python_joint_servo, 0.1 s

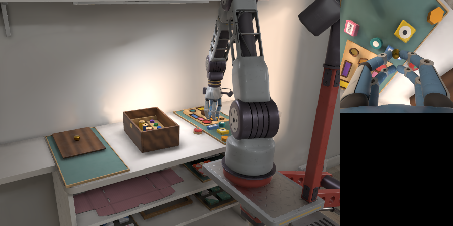R joints 110 25 120 0 35 -146, 140 -435 70, 0 0 -100, 81 58 0, 13, tips 19 -15 147, 18 14 147, -18 8 144, -18 -8 145. Torso joints 359. Base. Camera 953 686 601, -43 -83 -35, -89 46 0
arm.servo_j([1.926, 0.437, 2.096, 0.007, 0.611, -2.552])
arm.gripper.move(0.013)
arm.move_thumb(0.019, -0.015, 0.147)
arm.move_index(0.018, 0.014, 0.147)
arm.move_middle(-0.018, 0.008, 0.144)
arm.move_ring(-0.018, -0.008, 0.145)
torso.move(0.359)
base.move(0.000, 0.000, 0.000)

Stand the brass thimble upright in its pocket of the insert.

arm.servo_j([1.983, 0.529, 1.928, -0.006, 0.683, -2.574])
arm.gripper.move(0.000)
arm.move_thumb(0.019, -0.011, 0.146)
arm.move_index(0.018, 0.011, 0.146)
arm.move_middle(-0.018, 0.010, 0.145)
arm.move_ring(-0.018, -0.010, 0.145)
